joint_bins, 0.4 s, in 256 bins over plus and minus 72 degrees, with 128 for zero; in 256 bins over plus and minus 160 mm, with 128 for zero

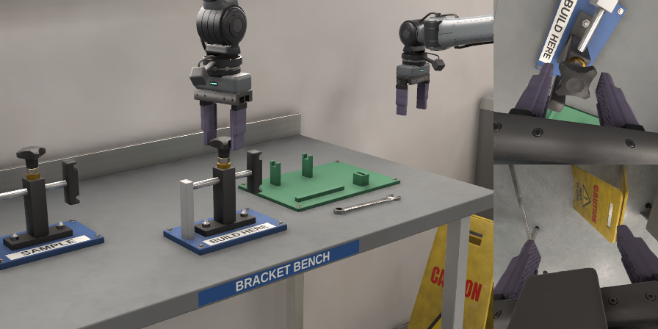R joints 23 4 9 63 1 -86 -10, 553 -335 57, 0 0 -100, 0 -100 0, 94. L joints 52 80 -74 81 -68 -3 6, 375 599 180, 0 0 -100, 99 11 0, 52. Torso joints 660. Base. Camera -630 1628 557, 65 -70 -28, -74 -68 -1

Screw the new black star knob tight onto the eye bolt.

128 128 128 128 128 128 128 255 128 128 128 128 128 128 128 125 128 128 128 128
